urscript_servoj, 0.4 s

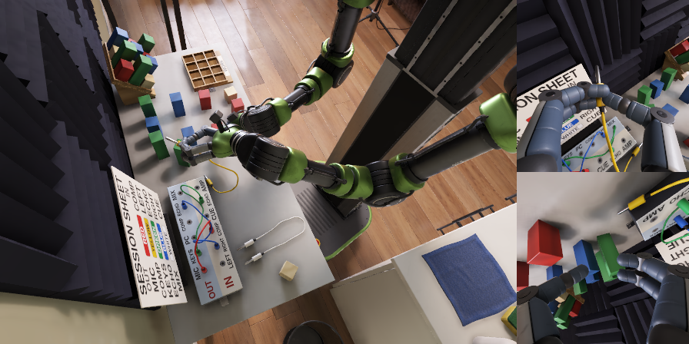R joints -11 -18 120 -44 -107 -25, 423 -290 901, 59 -33 -74, 70 67 26, 36, tips 0 -27 129, 12 26 131, -12 26 131. L joints -34 15 106 45 -76 44, 558 -215 1110, 70 -63 -33, -71 -62 -32, 0, tips 0 8 128, 12 -1 127, -12 -14 132. Torso joints 673. Base. Camera 679 177 1747, -32 -32 -89, -80 60 7
servoj([-0.1957, -0.3087, 2.1030, -0.7724, -1.8623, -0.4336]) # right
rq_move(182) # right
set_thumb([0.000, -0.027, 0.129]) # right
set_index([0.012, 0.026, 0.131]) # right
set_middle([-0.012, 0.026, 0.131]) # right
servoj([-0.5926, 0.2618, 1.8498, 0.7935, -1.3231, 0.7686]) # left
rq_move(255) # left
set_thumb([0.000, 0.008, 0.128]) # left
set_index([0.012, -0.001, 0.127]) # left
set_middle([-0.012, -0.014, 0.132]) # left
set_torso([0.673])
set_base([0.000, 0.000, 0.0000])

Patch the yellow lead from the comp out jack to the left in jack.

servoj([-0.4154, -0.3087, 2.0182, -0.9151, -1.8744, -0.5606]) # right
servoj([-0.6580, 0.2491, 1.9639, 0.7493, -1.2161, 0.8240]) # left
set_thumb([0.000, 0.003, 0.126]) # left
set_index([0.012, 0.000, 0.127]) # left
set_middle([-0.012, 0.001, 0.122]) # left
set_base([0.000, 0.000, 0.0001])
